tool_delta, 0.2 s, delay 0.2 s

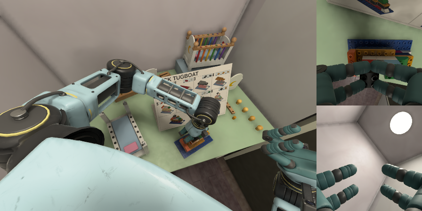R 263 191 68, -37 -85 38, 75 -51 -42, 34, tips 19 -25 109, 19 25 109, -19 25 110, -19 -25 110. L 154 549 192, 0 100 1, 87 -1 49, 0, tips 19 8 105, 19 -6 103, -19 -14 108, -19 14 108. Base. Head 29 57. Camera 660, 0 84 54, 100 0 0

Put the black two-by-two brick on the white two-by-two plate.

R500500500500500500501t500500501i500500501m500500500r500500500 L500502510500500500500t500500500i500500500m500512492r500487491 B500500500
